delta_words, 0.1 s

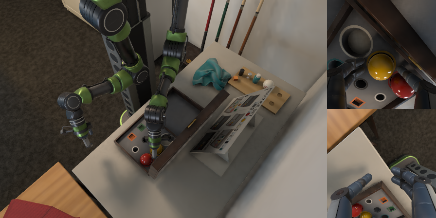R -377 989 420, 0 100 0, -31 0 95, 42, tips 0 -30 145, 12 29 146, -12 29 146. L -65 1074 400, 0 100 0, -7 0 -100, 72, tips 0 43 145, 12 -45 146, -12 -45 146. Base. Camera 1120, -2 86 50, 100 3 0

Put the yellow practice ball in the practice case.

R right 0 open 1t500499500i500500500m500500500 L right 1 up 2 away 1 tipaway 0 open 2t500500500i500498500m500498500 B500500500
